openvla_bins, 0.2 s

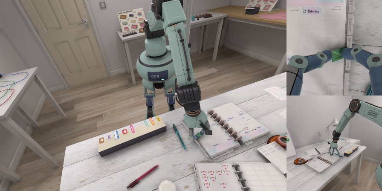R 256 173 647, 37 73 58, -91 14 40, 81, tips 0 -12 147, 18 11 146, -96 55 128. Base. Camera 1353, -14 -77 -62

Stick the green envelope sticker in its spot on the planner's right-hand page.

128 128 128 128 128 128 141 128 129 126 128 127 128 128 128 128 128 128 128
